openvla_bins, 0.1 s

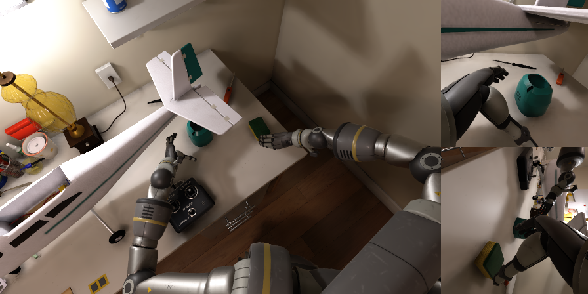R 210 -33 967, -23 -30 93, -91 40 -10, 81, tips 13 -10 103, 18 89 104, 3 90 105, -11 90 102, -24 88 86. L -134 -1 949, 64 -18 75, 62 70 -35, 81, tips 13 29 91, 18 -108 92, 3 -108 93, -11 -109 89, -25 -104 71. Camera 974, -7 -40 -91

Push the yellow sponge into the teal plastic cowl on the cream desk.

127 126 134 128 128 127 255 128 128 128 128 128 128 128 128 128 128 128 128 128 128 128 126 121 135 128 128 129 255 128 128 128 128 128 128 128 128 128 128 128 128 128 128 128
